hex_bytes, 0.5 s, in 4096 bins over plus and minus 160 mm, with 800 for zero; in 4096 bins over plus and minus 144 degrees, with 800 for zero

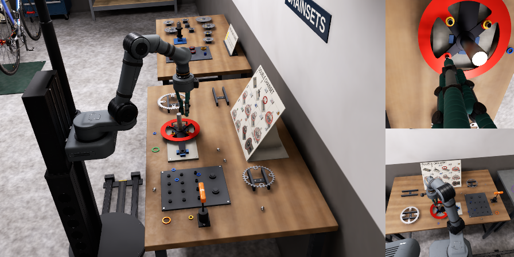R -85 969 1550, -1 100 0, -61 -1 -79, 16. Base. Camera 1070, -3 57 82, 100 5 0

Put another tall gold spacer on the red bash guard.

8037F98B2800800800E93800800800
